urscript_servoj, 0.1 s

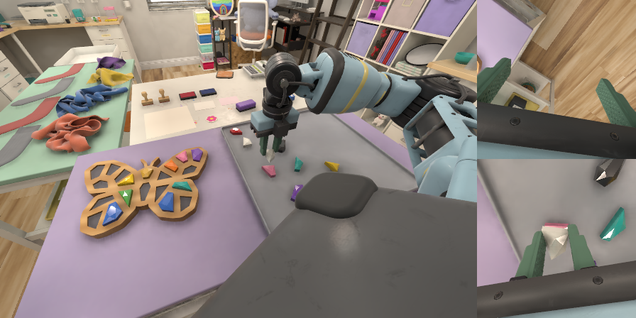R joints 105 77 -66 122 -90 98 66, 417 -381 79, 0 0 -100, -37 -93 0, 29. L joints 15 126 40 110 128 -94 39, 414 335 286, 0 0 -100, 0 100 0, 110. Torso joints 329. Base. Head -43 46. Camera 198 -55 431, 51 -47 -72, -68 -73 0
servoj([1.8308, 1.3457, -1.1480, 2.1276, -1.5622, 1.7142, 1.1520]) # right
rq_move(187) # right
servoj([0.2613, 2.1996, 0.6984, 1.9171, 2.2389, -1.6334, 0.6834]) # left
rq_move(0) # left
set_torso([0.329])
set_base([0.000, 0.000, 0.0000])
set_head([-0.7487, 0.8004])

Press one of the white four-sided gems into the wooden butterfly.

servoj([1.8628, 1.1494, -1.1681, 2.0900, -1.5913, 1.7601, 1.3175]) # right
rq_move(205) # right
servoj([0.2599, 2.1984, 0.6977, 1.9174, 2.2383, -1.6321, 0.6829]) # left
set_base([0.000, 0.000, -0.0001])
set_head([-0.7474, 0.8001])
